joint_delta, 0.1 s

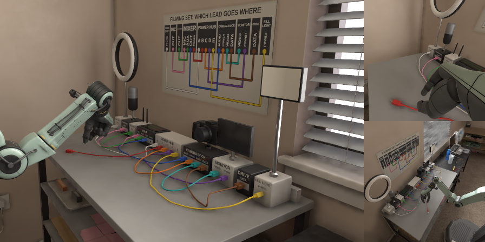R joints -9 24 104 43 -105 -8, 556 248 867, -35 30 -89, 68 73 -2, 5, tips 19 39 149, 21 74 150, 8 52 89, -14 48 80. Torso joints 524. Base. Camera 332 -1006 1217, 44 87 -22, 89 -45 3

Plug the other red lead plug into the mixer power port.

R490463538512513551500t499500500i500500500m500500500r500500500 B500500500
